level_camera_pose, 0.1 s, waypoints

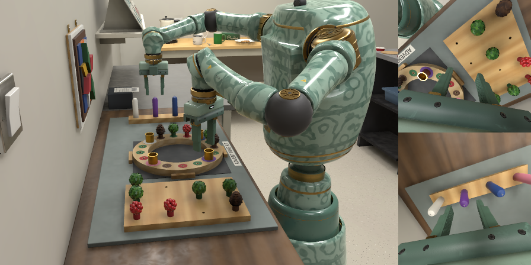R -178 420 1530, 0 100 0, 100 0 7, 48. L 13 409 970, 0 100 1, -64 1 -77, 48. Base. Camera 557, 0 36 93, 100 0 0
R455605632500600500600500507048 L503602492500600501436501423048 B500500500

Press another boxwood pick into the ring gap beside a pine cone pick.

R456605632500600500600500507048 L501612475500600500437500423048 B500499500
